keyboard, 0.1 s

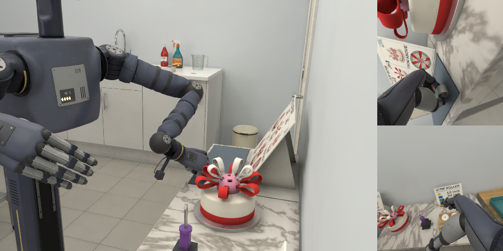R -205 225 546, 44 64 63, 82 0 -57, 96, tips 15 -12 123, 21 106 124, 4 106 125, -13 107 122, -28 104 102. L 57 525 1135, 22 70 67, -95 0 31, 2, tips 15 -36 125, 16 -61 125, 7 -44 74, -10 -40 66, -22 -39 59. Base. Camera 545, 1 29 96, 100 -2 0

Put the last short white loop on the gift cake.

L> r5 x2 thumb 0 -1 0 index 0 2 0 little 0 0 -1
